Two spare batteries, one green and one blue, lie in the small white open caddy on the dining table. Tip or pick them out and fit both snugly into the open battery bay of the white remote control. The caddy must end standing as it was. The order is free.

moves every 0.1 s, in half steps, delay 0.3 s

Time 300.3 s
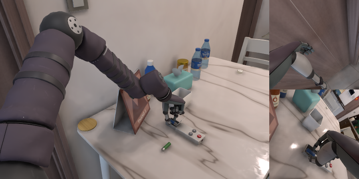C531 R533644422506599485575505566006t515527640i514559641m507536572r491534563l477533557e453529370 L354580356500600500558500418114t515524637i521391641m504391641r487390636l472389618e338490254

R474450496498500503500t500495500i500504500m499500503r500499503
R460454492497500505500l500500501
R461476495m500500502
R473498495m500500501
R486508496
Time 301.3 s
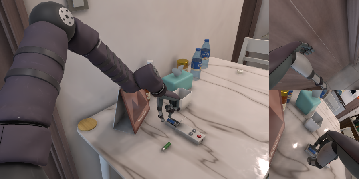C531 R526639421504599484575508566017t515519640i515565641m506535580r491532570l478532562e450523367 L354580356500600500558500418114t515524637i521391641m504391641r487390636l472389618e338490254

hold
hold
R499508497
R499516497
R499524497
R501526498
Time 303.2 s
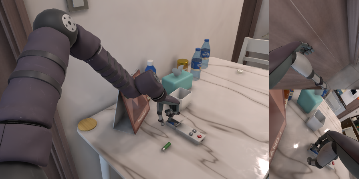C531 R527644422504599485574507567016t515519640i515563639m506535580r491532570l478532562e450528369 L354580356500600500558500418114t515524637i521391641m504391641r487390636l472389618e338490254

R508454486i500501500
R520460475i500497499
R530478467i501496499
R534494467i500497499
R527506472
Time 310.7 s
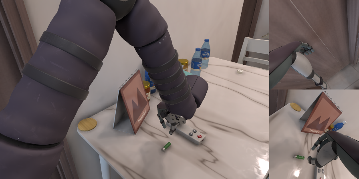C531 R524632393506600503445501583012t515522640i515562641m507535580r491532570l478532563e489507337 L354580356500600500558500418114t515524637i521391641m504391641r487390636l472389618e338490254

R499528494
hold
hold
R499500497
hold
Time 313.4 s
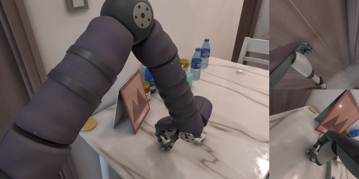C531 R522649390503600504429499571000t515530640i515555641m507535579r491532570l478532562e495519346 L354580356500600500558500418114t515524637i521391641m504391641r487390636l472389618e338490254

Rm500500496r500501496l500501497
Rm500500496l500501497
Rm500500496r500501497l500501497
Rm500500496r500501497l500501497
hold
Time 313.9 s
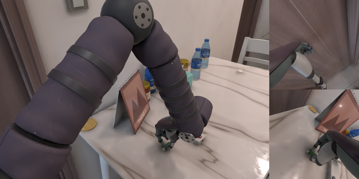C531 R522649390503600504429499571000t515531639i515554640m507535573r491533563l478533557e495519346 L354580356500600500558500418114t515524637i521391641m504391641r487390636l472389618e338490254

Rm500501497r500501497l500501497
R501496498
R501476498
R502454501500504500500m500501498r500502499l499501499
R505436510502516501500
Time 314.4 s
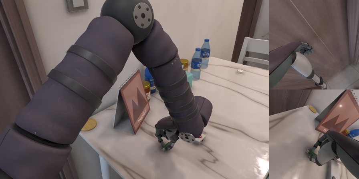C531 R522649390503600504429499571000t515531639i515554640m507536567r491535559l478534553e495518346 L354580356500600500558500418114t515524637i521391641m504391641r487390636l472389618e338490254

R508432521502532501500
R514444534503550502500
R516458543505562503500
R520470548505568503500
R522476549505572503500
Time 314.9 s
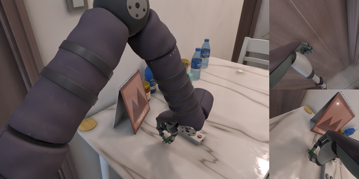C531 R524640392504600504439499579000t515531639i515554640m507537566r491536558l477535552e492512342 L354580356500600500558500418114t515524637i521391641m504391641r487390636l472389618e338490254

R521478550506572501500
R519478549506574501500
R519478549507574500500
R519480549507574500500
R520480548508572498500
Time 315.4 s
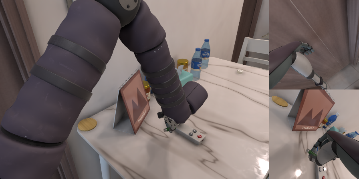C531 R528635402504600506480495598000t515531639i515554640m507537566r491536558l477535552e488508340 L354580356500600500558500418114t515524637i521391641m504391641r487390636l472389618e338490254

R518480546507572497500
R518482546507572497500
R516482547506572499500
R515482549504572498500
R515480549505568496500
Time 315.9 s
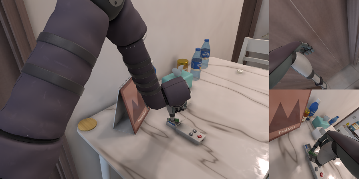C531 R532632412508599508527490596000t515531639i515554640m507537566r491536558l477535552e480507345 L354580356500600500558500418114t515524637i521391641m504391641r487390636l472389618e338490254

R511478547504562493500
R509478543504552493500
R509480536504540493500
R507484528503530495500
R504488517
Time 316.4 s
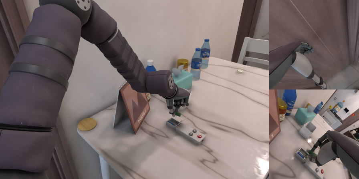C531 R535630420512599506565488575000t515531639i515554640m507537566r491536558l477535552e459514359 L354580356500600500558500418114t515524637i521391641m504391641r487390636l472389618e338490254

R502492508
R501494503501504498500
hold
hold
hold
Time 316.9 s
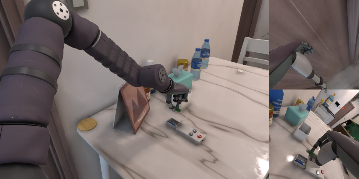C531 R536628424514599506574485566000t515531639i515554640m507537566r491536558l477535552e449521365 L354580356500600500558500418114t515524637i521391641m504391641r487390636l472389618e338490254

hold
hold
hold
R500496496
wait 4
R501522498
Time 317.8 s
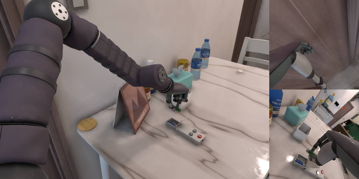C531 R536628424515599506574485565000t515531639i515554640m507537566r491536558l477535552e449521365 L354580356500600500558500418114t515524637i521391641m504391641r487390636l472389618e338490254

R501546498500498500500
R501572498
R498580499
R499574497
R499558497
R499536497
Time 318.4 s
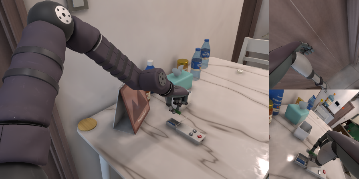C531 R537634424515599506574485566000t515531639i515554640m507537566r491536558l477535552e450526368 L354580356500600500558500418114t515524637i521391641m504391641r487390636l472389618e338490254

R499518497
hold
hold
hold
hold
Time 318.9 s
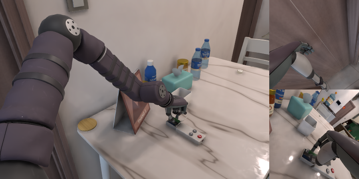C531 R537644424515599506574485566000t515531639i515554640m507537566r491536558l477535552e451531371 L354580356500600500558500418114t515524637i521391641m504391641r487390636l472389618e338490254

Rt500506499i500494498
Rt500501500i500499500
Rt500498500i500502500
Rt500497500i500503500
Ri500502500
hold
Rt500499500m500498506r500498505l501498504
Rt500499500i500501500m500497509r500496508l501497506
R498488499t500495500i500504500m500499511r500496508l501497507
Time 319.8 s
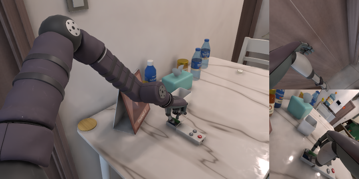C531 R537644424515599506573485566005t515527640i515557641m507537566r491536558l477535552e451531371 L354580356500600500558500418114t515524637i521391641m504391641r487390636l472389618e338490254

R497470498497500501500i500504500m500500507r500499506l500499506
R489458498490500505500t500494500i500505500m500501504r500500504
R479456499477500511500m500500503r500500503l500500503
R472462499469502516500t500497500i500503500
R471470498466502517500t500498500i500502500r500500501
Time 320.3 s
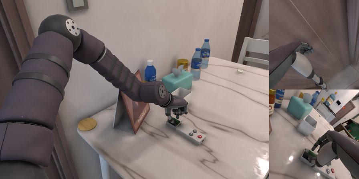C531 R537642424515599506574485566011t515523640i515561641m507535577r491532567l478532560e451529370 L354580356500600500558500418114t515524637i521391641m504391641r487390636l472389618e338490254

R475482499470502514500
R482502498
R489514498
hold
hold
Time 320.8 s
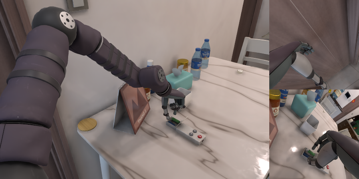C531 R531637423505599487575504567016t515519639i515565641m507535580r491532570l478532562e450527368 L354580356500600500558500418114t515524637i521391641m504391641r487390636l472389618e338490254

hold
hold
hold
hold
hold
R501500498
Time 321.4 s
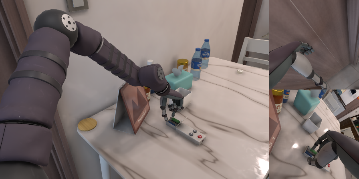C531 R530639423504599484575507566016t515519639i515565641m507535580r491532570l478532563e450528369 L354580356500600500558500418114t515524637i521391641m504391641r487390636l472389618e338490254

R500504500
R500508500
R500514500
R501518498
R499522497
R499526497
R499524497i500501500
R499518497
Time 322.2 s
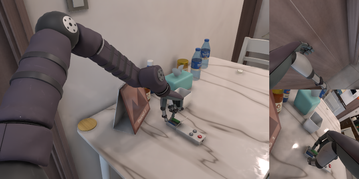C531 R531641424504599484575507566016t515519639i515565641m507535580r491532570l478532563e451530370 L354580356500600500558500418114t515524637i521391641m504391641r487390636l472389618e338490254

Ri500502500
R498506496499498502500i500503501
Ri500504502
hold
Ri499505502
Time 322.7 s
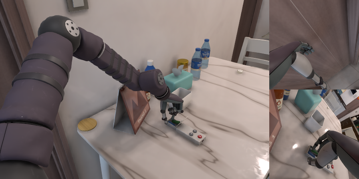C531 R531644424504599485575507566015t515519639i515563639m507535580r491532570l478532563e451532371 L354580356500600500558500418114t515524637i521391641m504391641r487390636l472389618e338490254

hold
R497500493i499506502
R495490492i500507502
R495474492i500507503
R500458493
R510454487i500502501
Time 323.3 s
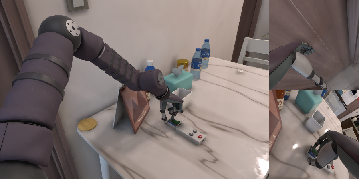C531 R530644424504599485574507567016t515519639i515564640m507535580r491532570l478532563e451531371 L354580356500600500558500418114t515524637i521391641m504391641r487390636l472389618e338490254

R521460478i500497499
R529478468i500496498
R533494466
R526506473i500498499
R515512483
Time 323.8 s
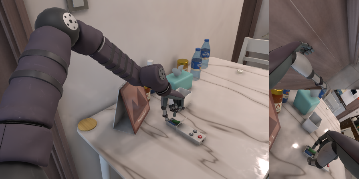C531 R532638421504599484574508567018t515519639i515567641m507535580r491532570l478532563e453526368 L354580356500600500558500418114t515524637i521391641m504391641r487390636l472389618e338490254

hold
hold
hold
R499500497
hold
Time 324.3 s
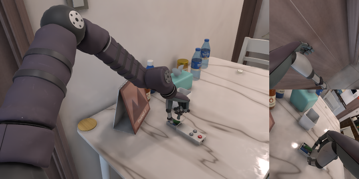C531 R535639418504599484574508567017t515518639i515565640m507535580r491532570l478532563e456526368 L354580356500600500558500418114t515524637i521391641m504391641r487390636l472389618e338490254

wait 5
R498496499
hold
hold
hold
R501502498500502500500
R504506498500504500500
R504514498
R502516497
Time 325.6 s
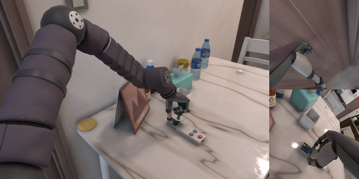C531 R535639418504599484574508567017t515518639i515565640m507535580r491532570l478532563e456526368 L354580356500600500558500418114t515524637i521391641m504391641r487390636l472389618e338490254

R501520498
R499520497
R499518497i500501501
Ri500502501
Ri500504502
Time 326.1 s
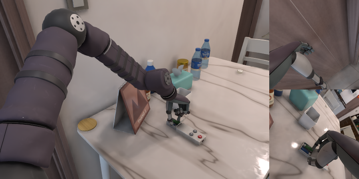C531 R536642418504599484575508566016t515518639i515564640m507535580r491532570l478532563e456529369 L354580356500600500558500418114t515524637i521391641m504391641r487390636l472389618e338490254

hold
Ri500506503
Ri500507503
hold
R496516495i500508503
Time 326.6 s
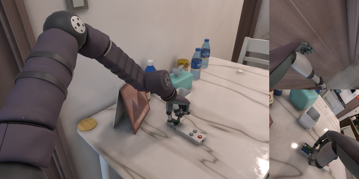C531 R536643419504599485575507566015t515519640i515562639m507535580r491532570l478532563e456529370 L353580356500600500558500418114t515524637i521391641m504391641r487390636l472389618e338490254

R496522495i500509504
R496526495i500510504
R494530494
R494532494i499512504
Ri499513505
Ri499515505
Ri500516506
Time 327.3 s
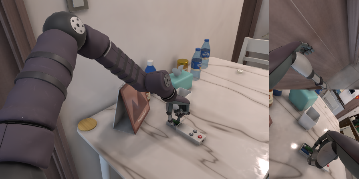C531 R537643419505599486575506566014t515519640i515561639m507535580r491532570l478532563e455530370 L353580356500600500558500418114t515524637i521391641m504391641r487390636l472389618e338490254

Ri500517506
Ri500512503
hold
R497510493
R496504495
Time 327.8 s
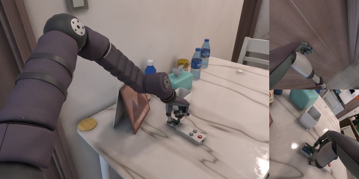C531 R536644419505599486575506566017t515519639i515565641m507535580r491532570l478532563e455531370 L353580356500600500558500418114t515524637i521391641m504391641r487390636l472389618e338490254

R496496495
R498486496
R499472497
R499456497i500505501
R499440497i500495499
R498432496i500490497
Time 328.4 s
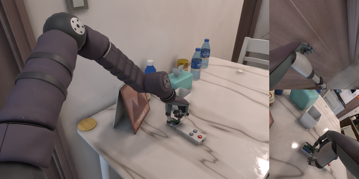C531 R535644419504599485575507566021t515519639i515574643m507535580r491532570l478532563e455529370 L354580356500600500558500418114t515524637i521391641m504391641r487390636l472389618e338490254

R499438497i500490497
R501450498
R501468498
Ri500499500
R499492497
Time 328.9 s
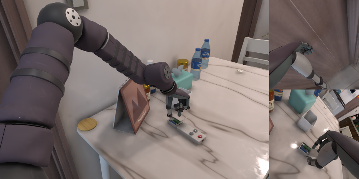C531 R535633419503599484575508566018t515518639i515567641m507535580r491532570l478532563e454523366 L354580356500600500558500418114t515524637i521391641m504391641r487390636l472389618e338490254

hold
hold
hold
hold
R495476492
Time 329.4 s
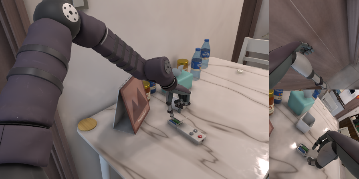C531 R536631419503599484575508566017t515519640i515565641m507535580r491532570l478532563e454521365 L354580356500600500558500418114t515524637i521391641m504391641r487390636l472389618e338490254

R489454484
R471432456
R452424429
R442428411
R442438411
R451450423
R463464442
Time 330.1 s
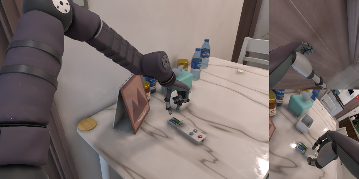C531 R531621413504599484575508566017t515519640i515565641m507535580r491532570l478532563e448511357 L354580356500600500558500418114t515524637i521391641m504391641r487390636l472389618e338490254

R476476462
hold
hold
hold
hold
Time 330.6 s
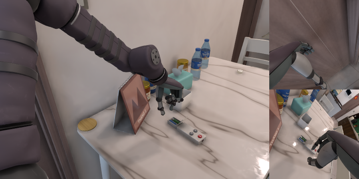C531 R523613401504599484575508566017t515519640i515565641m507535580r491532570l478532563e442503348 L354580356500600500558500418114t515524637i521391641m504391641r487390636l472389618e338490254

hold
Rt500499500i500502500m500500501
Rt500490502i501513502m499502513r500499506l500499501
Rt500475502i503528502m498512537r499504531l499495518
Rt500465499i505537500m497552555r497529556l495510549
Rt501471497i505530498m498563544r496569556l491550559
Rt500480496r498570533l493577536
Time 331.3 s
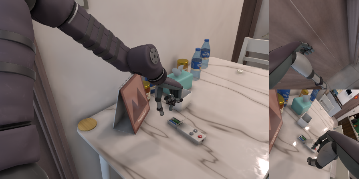C531 R523613400503599484575508566027t515513641i515574642m506535588r491531574l478531564e441503348 L354580356500600500558500418114t515524637i521391641m504391641r487390636l472389618e338490254

Rm500525502l498561508
Rm500514500r500518499l502531494
Rm500510500l503510496
Rl501507496
hold
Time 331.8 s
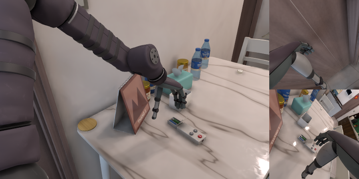C531 R523613400503599484575508566114t515476637i521609641m504602640r488605637l470602623e441503348 L354580356500600500558500418114t515524637i521391641m504391641r487390636l472389618e338490254

hold
Rl500504498
hold
hold
hold
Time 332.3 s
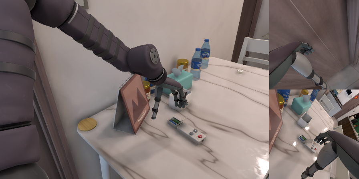C531 R523613400503599484575508566114t515475637i521609641m504609640r487610636l472607620e441503348 L354580356500600500558500418114t515524637i521391641m504391641r487390636l472389618e338490254

hold
hold
hold
hold
hold
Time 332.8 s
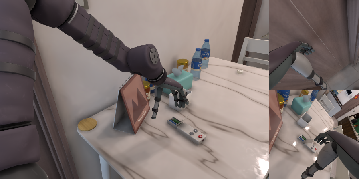C531 R523613400503599484575508566114t515475637i521609641m504609640r487610636l472611618e441503348 L354580356500600500558500418114t515524637i521391641m504391641r487390636l472389618e338490254

hold
hold
hold
hold
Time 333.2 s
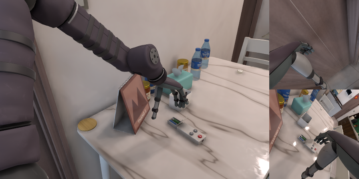C531 R523613400503599484575508566114t515475637i521609641m504609640r487610636l472611618e441503348 L354580356500600500558500418114t515524637i521391641m504391641r487390636l472389618e338490254

hold
hold
hold
hold
hold
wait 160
done
